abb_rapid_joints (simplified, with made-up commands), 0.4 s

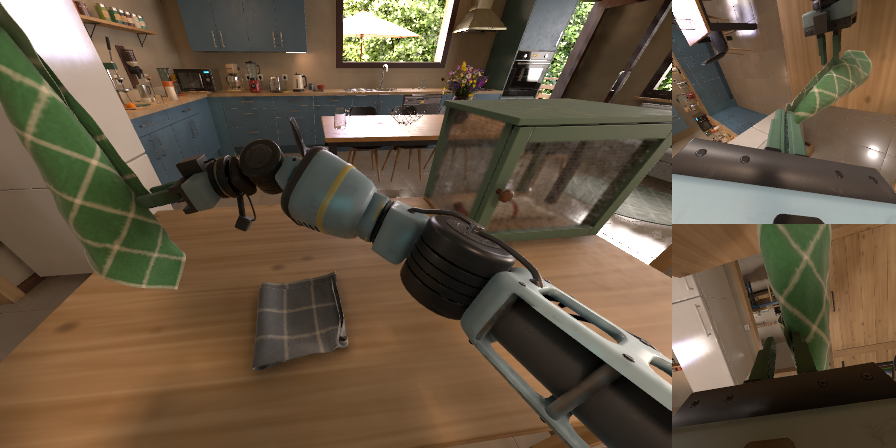R joints 120 -8 -70 48 126 -40 -53, 623 252 1030, 7 97 -22, -100 7 0, 24. L joints 159 34 -61 71 75 -112 97, 574 284 1304, 66 1 -75, -68 43 -60, 2. Torso joints 297. Base. Head -8 35. Camera 235 -12 1215, 81 -11 -57, -14 -99 0
T_ROB_R: MoveAbsJ [120.2,-8.0,-70.5,48.5,126.3,-40.1,-52.9], v10, fine, tool0;
T_ROB_R: g_MoveTo 23.9;
T_ROB_L: MoveAbsJ [158.7,33.6,-60.8,70.7,75.2,-112.0,97.4], v10, fine, tool0;
T_ROB_L: g_MoveTo 2.1;
Set_torso [296.8];
Set_base [0.0,0.0,0.0];
Set_head [-8.1,34.9];

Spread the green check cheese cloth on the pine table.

T_ROB_R: MoveAbsJ [120.2,-7.9,-70.6,48.9,126.2,-39.9,-52.6], v10, fine, tool0;
T_ROB_R: g_MoveTo 17.9;
T_ROB_L: MoveAbsJ [158.7,33.6,-60.8,70.7,75.2,-112.0,97.5], v10, fine, tool0;
T_ROB_L: g_MoveTo 0.0;
Set_head [-8.0,35.1];
